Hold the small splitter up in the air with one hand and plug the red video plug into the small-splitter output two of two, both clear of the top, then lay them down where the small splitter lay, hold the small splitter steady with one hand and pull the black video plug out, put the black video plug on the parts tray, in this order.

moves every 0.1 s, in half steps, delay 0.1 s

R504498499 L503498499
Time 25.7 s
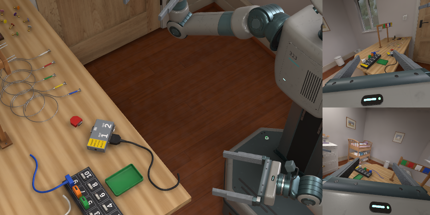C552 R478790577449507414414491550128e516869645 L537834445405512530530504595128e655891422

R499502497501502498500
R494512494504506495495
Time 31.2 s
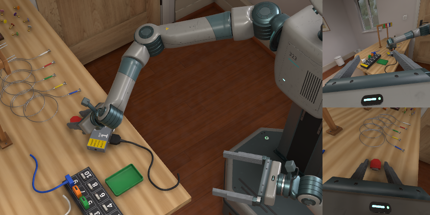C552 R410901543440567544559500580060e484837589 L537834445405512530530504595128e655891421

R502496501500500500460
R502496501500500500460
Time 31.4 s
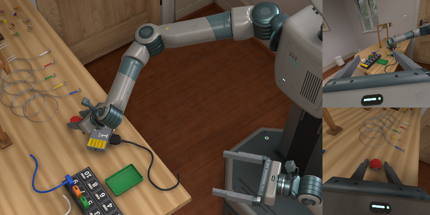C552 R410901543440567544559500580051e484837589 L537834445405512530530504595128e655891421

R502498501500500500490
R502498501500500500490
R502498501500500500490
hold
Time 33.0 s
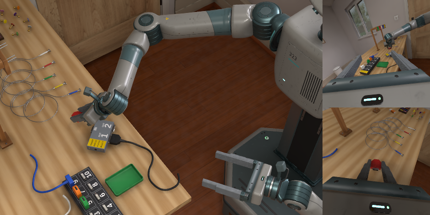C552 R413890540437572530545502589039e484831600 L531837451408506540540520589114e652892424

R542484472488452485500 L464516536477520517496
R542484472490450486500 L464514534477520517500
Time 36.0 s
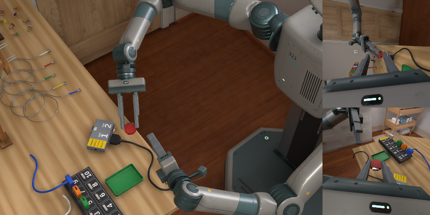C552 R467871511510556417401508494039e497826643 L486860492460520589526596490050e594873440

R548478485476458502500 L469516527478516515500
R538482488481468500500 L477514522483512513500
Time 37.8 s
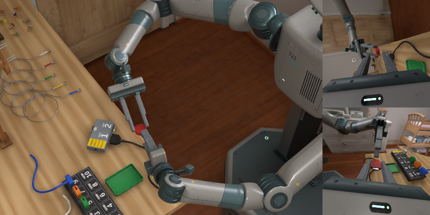C552 R476867508533542416406505465039e496833639 L480864497467529590514596475046e585865445

L497518514526500509496
L492520529524500509500
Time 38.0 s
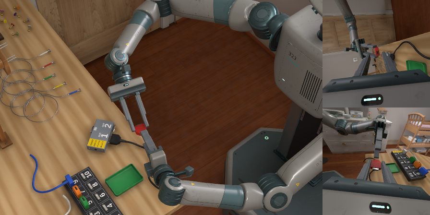C552 R476867508533542416406505465039e496833639 L480865497467524591512597479046e585867446

L486516544519500507492
L482510555
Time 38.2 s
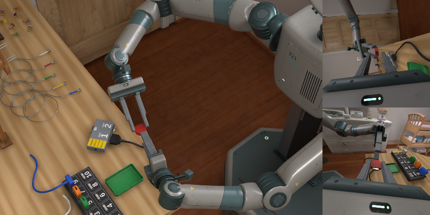C552 R476867508533542416406505465039e496833639 L479867499466516593510599487042e585870449

L481506559
L484504552
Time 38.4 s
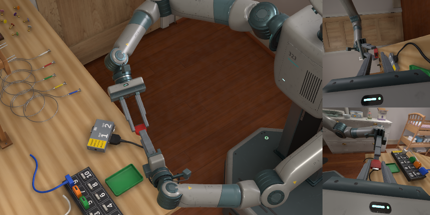C552 R476867508533542416406505465039e496833639 L478868503466512593509599491034e584871452

L488502538
L494500521
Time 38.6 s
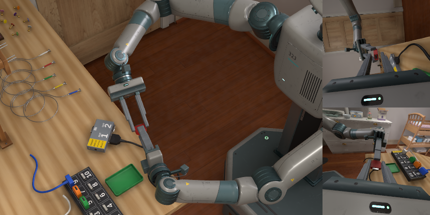C552 R476867508533542416406505465039e496833639 L476868508466511593508599491034e583871455

L499500510500500500497
L503498503
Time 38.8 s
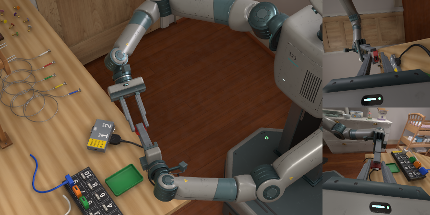C552 R476867508533542416406505465039e496833639 L475869510466511593508599491034e582871457

L504498501500500500467
hold
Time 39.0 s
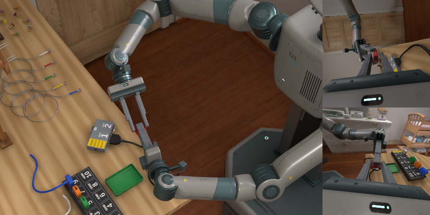C552 R476867508533542416406505465039e496833639 L475869510466511593509599491031e582871457

hold
hold
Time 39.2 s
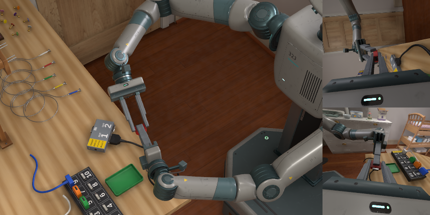C552 R476867508534542416406505465039e496833639 L475869511466511593509599491014e582871457

R503496499
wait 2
R503496499499500502513
hold
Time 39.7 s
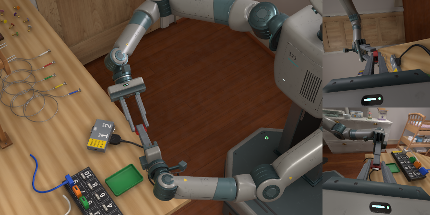C552 R476867508534542416406505465039e495833638 L475869510466511593509599491014e582871457

hold
hold
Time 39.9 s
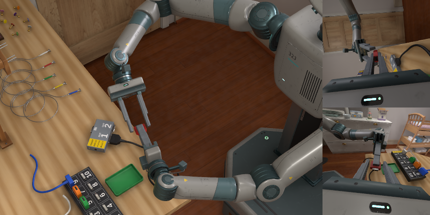C552 R476867507533542416406504465052e495833638 L475869510466511593509599491014e582871457

R502496507500500500506
R495490520
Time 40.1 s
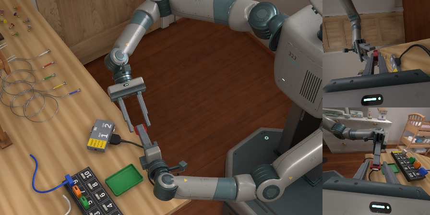C552 R476867507533542416406504465052e495833638 L475869510466511593509599491014e582871457

R483484534502502501518
R468480548504506501500e508474524
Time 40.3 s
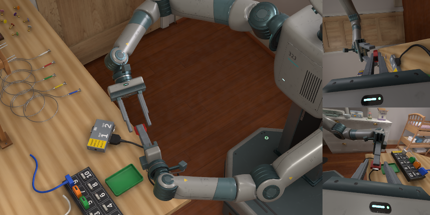C552 R476866508533542416406504465058e496833639 L475869510466511593509599491014e582871457

R449492548510514501505e507472522
R431512533514524503500e504482512
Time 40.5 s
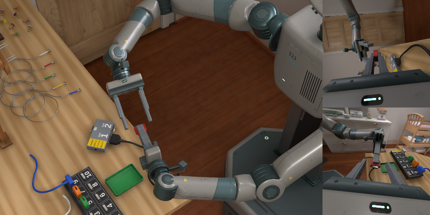C552 R474865512532543416406504466076e497831641 L475869510466511593509599491014e582871457

R416534515520534503506e497490497
R406548501523540506500
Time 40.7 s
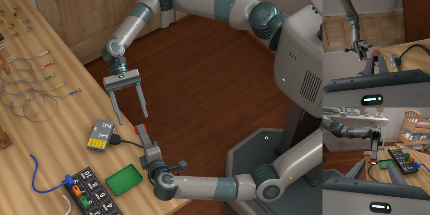C552 R469865515528546415404505471081e497829643 L475869511466511593509599491014e582871457

R403554493526542505505
R403556493525544507500
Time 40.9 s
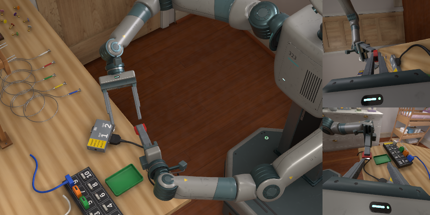C552 R461869516519551416402505481087e497828643 L475869510466511593509599491014e582871457

R403558493525544507506
R402558495525546507500
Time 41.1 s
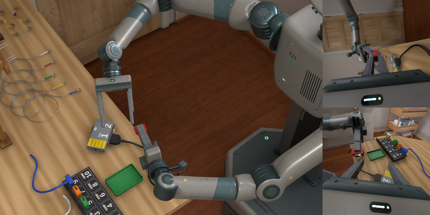C552 R453874515509557418400505493092e496828640 L475869510466511593509599491014e582871457

R410558491523542506500
R422562487521536506500
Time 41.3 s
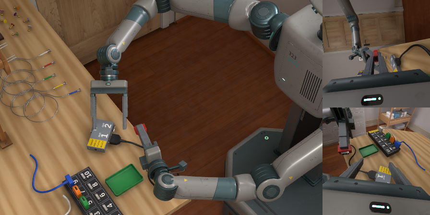C552 R445879515498562422400504505098e494828638 L475869511466511593509599491014e582871457

R445560482515526505500
R466554482
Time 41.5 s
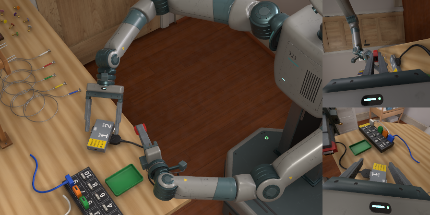C552 R438884514489567427401502516098e492828634 L475869511466511593509599491014e582871457

R485540484506508502503
hold
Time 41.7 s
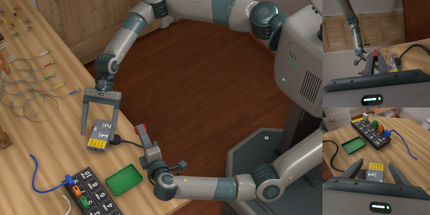C552 R434889512485569430402500522098e491829631 L475869510466511593509599491014e582871457

R500508494
hold
